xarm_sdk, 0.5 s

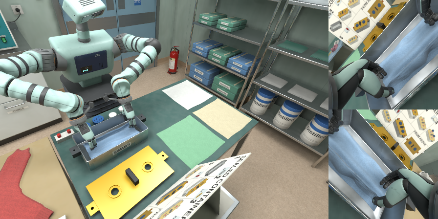R 556 -222 880, -21 0 -98, 98 1 -21, 34, tips 13 16 104, 18 63 106, 3 63 105. L 551 -25 883, -21 0 -98, -98 -1 21, 34, tips 13 -16 105, 18 -62 105, 4 -63 105. Base. Camera 1123 -320 1517, -56 52 -65, 64 76 6
right.set_servo_cartesian([556.1, -221.9, 879.8, -168.0, 0.0, 90.3])
right.set_gripper_position(363)
right.move_thumb(12.6, 15.8, 104.4)
right.move_index(17.8, 63.0, 105.6)
right.move_middle(3.2, 62.7, 105.3)
left.set_servo_cartesian([550.6, -25.0, 882.8, 167.9, 0.3, -89.4])
left.set_gripper_position(358)
left.move_thumb(12.8, -15.9, 104.6)
left.move_index(17.7, -62.4, 105.3)
left.move_middle(3.8, -62.5, 105.1)
base.move(0.0, 0.0, 0.0)

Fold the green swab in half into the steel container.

right.set_servo_cartesian([557.9, -222.0, 885.3, -169.1, 0.1, 90.3])
right.set_gripper_position(364)
right.move_thumb(12.5, 15.9, 104.4)
right.move_index(17.8, 62.9, 105.7)
right.move_middle(3.3, 62.8, 105.2)
left.set_servo_cartesian([552.9, -24.8, 887.4, 169.1, 0.2, -89.4])
left.set_gripper_position(364)
left.move_thumb(12.9, -16.0, 104.7)
left.move_index(17.8, -61.6, 105.5)
left.move_middle(3.8, -62.0, 105.0)
base.move(-0.1, 0.1, 0.0)
